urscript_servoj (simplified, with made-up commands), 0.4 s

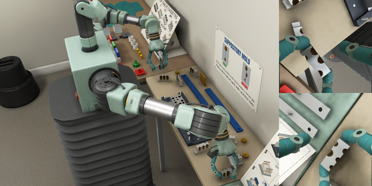R joints 93 49 -130 106 -144 95 126, 441 -422 45, 1 -49 -87, -2 87 -49, 57, tips 0 -34 145, 34 16 146, -34 17 146. L joints 67 74 -79 109 -101 81 -83, 408 323 124, 0 -42 -91, 0 -91 42, 53, tips 0 31 145, 34 -15 146, -33 -15 146. Torso joints 454. Base. Camera -49 -1193 1164, 16 78 -61, 96 -28 -10
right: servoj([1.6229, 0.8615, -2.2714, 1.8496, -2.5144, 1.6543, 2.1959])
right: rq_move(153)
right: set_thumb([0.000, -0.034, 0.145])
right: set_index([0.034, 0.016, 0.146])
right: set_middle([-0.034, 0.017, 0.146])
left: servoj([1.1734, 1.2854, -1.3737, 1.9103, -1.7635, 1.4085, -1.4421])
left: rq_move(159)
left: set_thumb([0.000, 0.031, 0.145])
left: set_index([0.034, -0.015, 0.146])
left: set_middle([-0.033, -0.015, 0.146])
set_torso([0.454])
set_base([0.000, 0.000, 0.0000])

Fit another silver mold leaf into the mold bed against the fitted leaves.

right: servoj([1.6767, 0.8693, -2.2863, 1.8798, -2.4955, 1.6776, 2.1799])
right: rq_move(184)
right: set_thumb([0.000, -0.032, 0.145])
right: set_index([0.023, 0.013, 0.144])
right: set_middle([-0.023, 0.013, 0.144])
left: servoj([1.1645, 1.2853, -1.3653, 1.9106, -1.7667, 1.4093, -1.4422])
left: rq_move(185)
left: set_thumb([0.000, 0.030, 0.145])
left: set_index([0.023, -0.013, 0.144])
left: set_middle([-0.022, -0.013, 0.144])
set_torso([0.455])
set_base([0.000, 0.000, 0.0003])
